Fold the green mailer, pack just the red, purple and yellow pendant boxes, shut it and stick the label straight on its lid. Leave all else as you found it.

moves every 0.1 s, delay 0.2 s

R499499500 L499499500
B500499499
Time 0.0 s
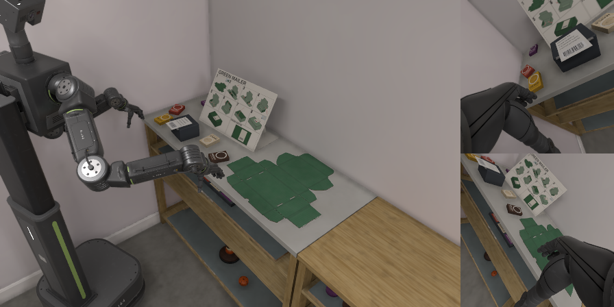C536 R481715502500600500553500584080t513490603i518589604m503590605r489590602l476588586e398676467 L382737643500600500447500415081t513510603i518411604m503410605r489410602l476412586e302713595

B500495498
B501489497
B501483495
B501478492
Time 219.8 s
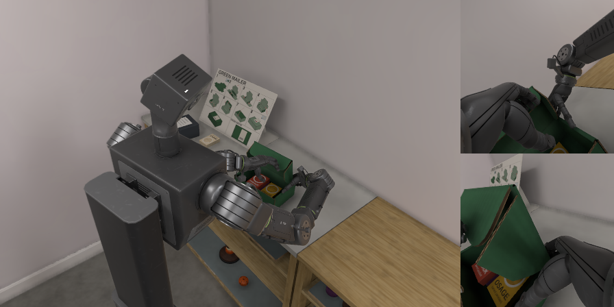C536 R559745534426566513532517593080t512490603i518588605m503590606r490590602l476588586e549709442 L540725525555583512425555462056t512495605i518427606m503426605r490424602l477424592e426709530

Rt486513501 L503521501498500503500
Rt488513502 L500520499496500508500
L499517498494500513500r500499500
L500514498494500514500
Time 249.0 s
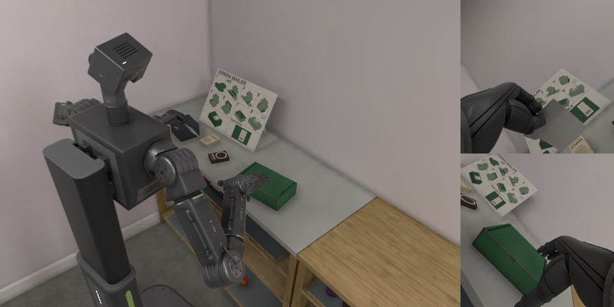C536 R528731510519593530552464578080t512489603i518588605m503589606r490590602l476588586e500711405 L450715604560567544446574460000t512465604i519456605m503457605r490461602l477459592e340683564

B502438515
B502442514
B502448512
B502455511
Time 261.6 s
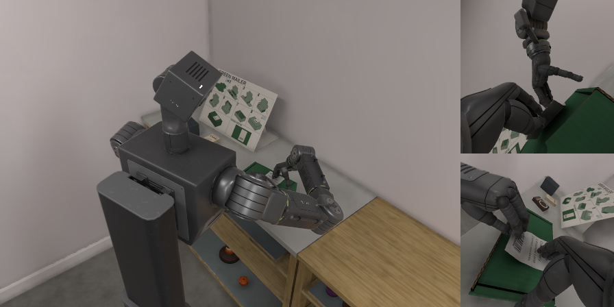C536 R553741533501599490451509586080t512489603i518588605m503588605r490590602l476588586e570696445 L535739531548561563454579459000t513466604i517457604m504458605r489465601l477460592e427724506

Rm501504500 L499497500t500501500i500499500r499498500l500498500
L499497500t500502500i500498500m500498500r499497500l500497500
R499503499498500500500m501504500 Lt500502500i500497500m500497500r499497500l500497500
Rm501504500 Lt500506500i500494500m500492500r499492501l500493500
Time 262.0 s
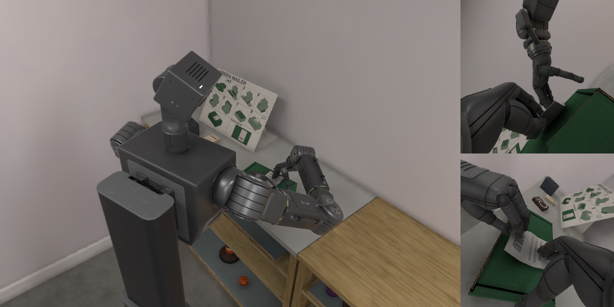C536 R553741533501599490451509587080t512489603i518588605m503588605r490590602l476588586e570696445 L535738531548561563454579459000t513468604i517456605m504457605r489463601l477459592e427724506

Rm501505500 Lt500509500i500492500m500490500r499485502l500487500
Lt500510500i500493501r500489501
Lt500508500i500495501r500491500l500492500
Lt500506499m500498500r501495500
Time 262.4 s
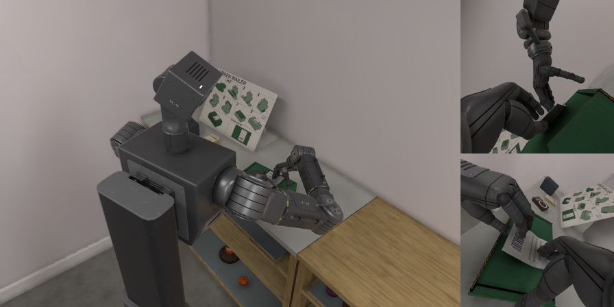C536 R553741533500599490451509587080t512489603i518588605m504588605r490590602l476588586e570696445 L535738531548561563454579459015t513476604i517448605m504447605r488450602l477447592e427724506

Rm500506500
Rm499506500 Lt499504499i500498500m500498500r501497500l500498500
L496497496t499509500i500493500m500493500r501492500l500493500
Rm499506500 L494495493t499505500i500494500m500494500r500495500l500496500
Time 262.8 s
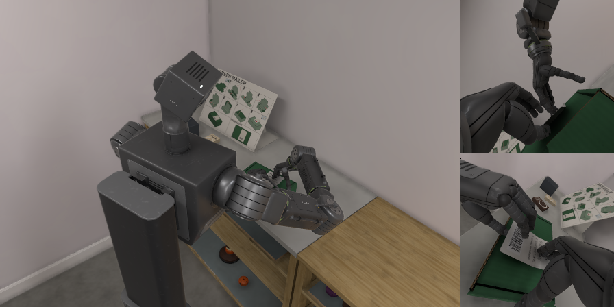C536 R553741533500599490451509587080t512489603i518588605m504589605r490590602l476588586e570696445 L535738532548561563454579459021t513480604i517446606m504446605r489446602l477444592e427724506

L492493492t500504501i500493500m500493500r500493500l500492500e494499502
L491492491499500501500t500506501i500490500m500490500r500490500l500489500
L492494491494500503500t500510501i500487500m500487500r500487500l500486500
L494499491488500505500t500508500
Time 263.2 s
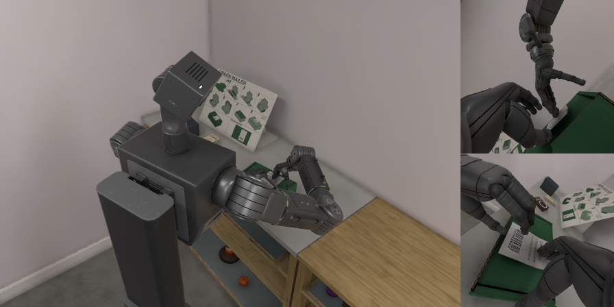C536 R553741533500599490451509587080t512489603i518588605m503590605r490590602l476588586e570696445 L533736529548561563454579459036t512486604i517438606m503438605r489438602l477436592e426725505

L496502491483500507500
L497504491480500508500r500498500
L497504492479499509500
L497505493480499509500
